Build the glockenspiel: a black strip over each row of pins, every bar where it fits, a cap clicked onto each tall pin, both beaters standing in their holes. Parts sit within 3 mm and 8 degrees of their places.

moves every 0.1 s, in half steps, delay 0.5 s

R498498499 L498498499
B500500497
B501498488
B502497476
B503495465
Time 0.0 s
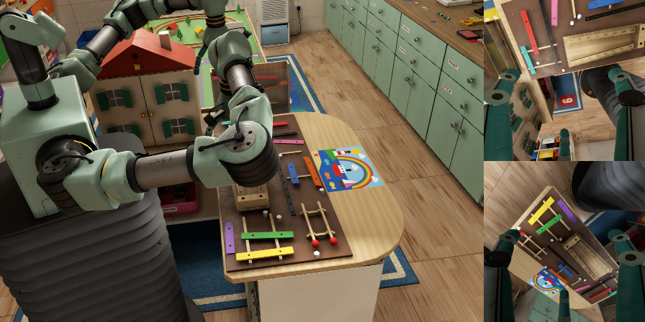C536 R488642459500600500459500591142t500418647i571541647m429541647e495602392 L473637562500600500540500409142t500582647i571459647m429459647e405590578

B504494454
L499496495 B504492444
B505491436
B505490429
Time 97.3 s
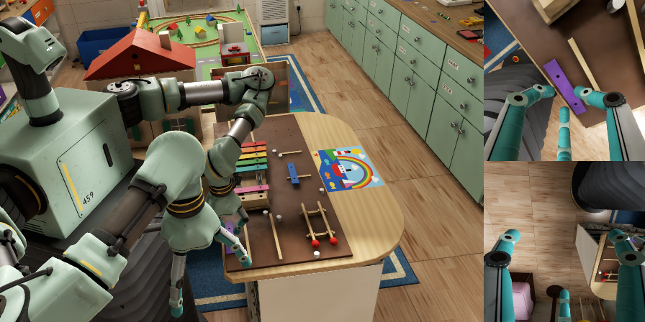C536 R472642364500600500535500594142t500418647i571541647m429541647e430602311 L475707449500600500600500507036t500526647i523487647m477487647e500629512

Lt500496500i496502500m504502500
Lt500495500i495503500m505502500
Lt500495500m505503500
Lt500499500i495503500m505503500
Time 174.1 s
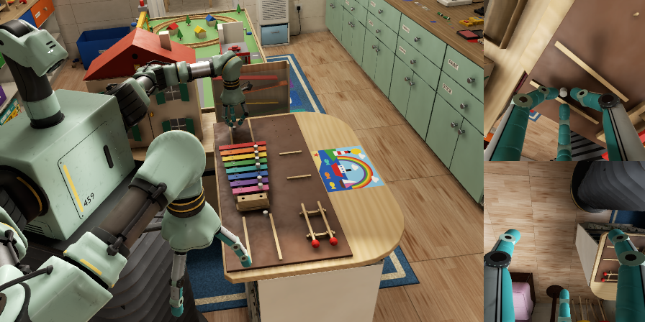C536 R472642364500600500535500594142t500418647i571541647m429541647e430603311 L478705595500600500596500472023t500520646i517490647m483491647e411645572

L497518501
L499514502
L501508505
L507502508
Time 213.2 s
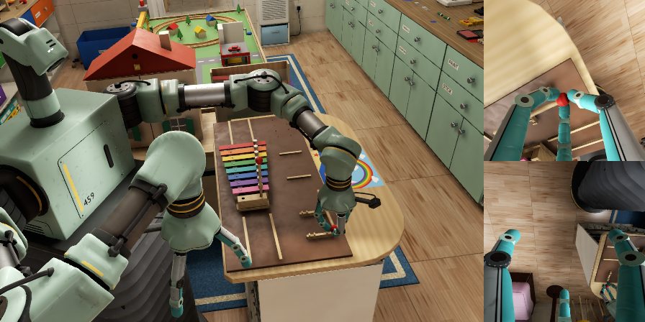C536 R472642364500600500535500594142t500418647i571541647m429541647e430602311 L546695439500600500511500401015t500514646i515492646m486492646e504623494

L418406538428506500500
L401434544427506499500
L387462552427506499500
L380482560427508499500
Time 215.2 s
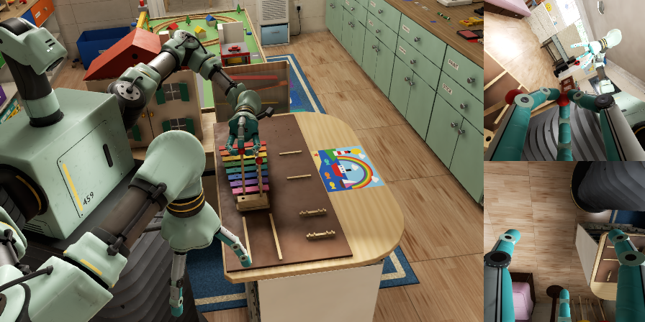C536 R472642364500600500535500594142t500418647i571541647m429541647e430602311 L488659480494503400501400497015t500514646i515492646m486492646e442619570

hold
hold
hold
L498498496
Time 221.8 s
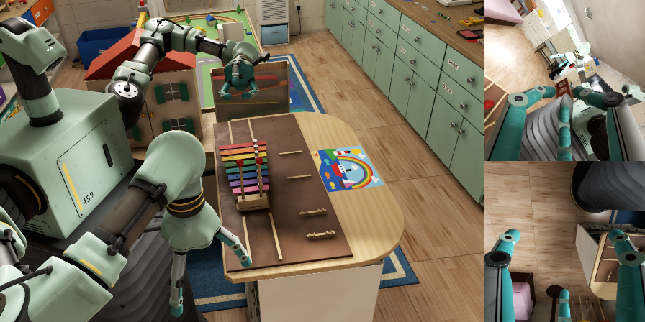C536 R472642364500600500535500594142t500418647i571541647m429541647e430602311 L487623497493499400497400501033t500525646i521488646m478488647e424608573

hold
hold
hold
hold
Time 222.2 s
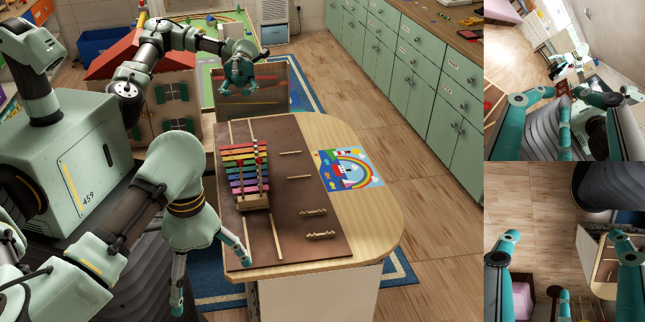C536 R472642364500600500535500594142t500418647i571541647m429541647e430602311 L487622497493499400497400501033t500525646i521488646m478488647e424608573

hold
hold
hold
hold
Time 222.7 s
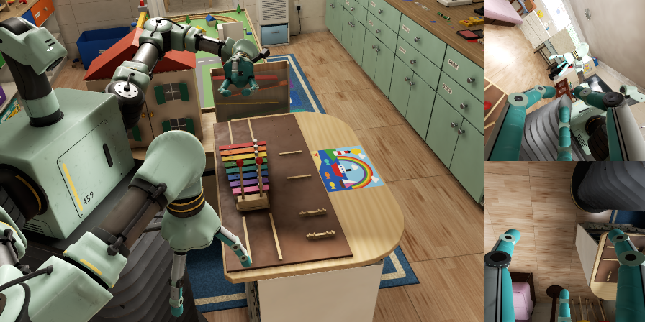C536 R472642364500600500535500594142t500418647i571541647m429541647e430602311 L487622497493499400497400502033t500525646i521488646m478488647e424608573

done
